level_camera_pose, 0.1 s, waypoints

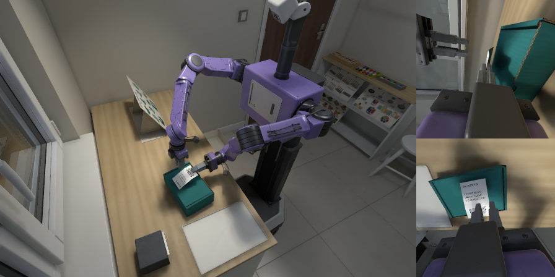R -119 824 692, 0 100 0, -57 0 82, 18. L -53 877 697, -88 14 -45, 12 99 8, 0. Base. Camera 1746, 1 69 73, 100 -2 0
R470706423500600500443500582018 L487719424412514455512599508000 B500500500

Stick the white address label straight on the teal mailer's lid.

R470714419500600499443500582018 L487724425412514455512599508000
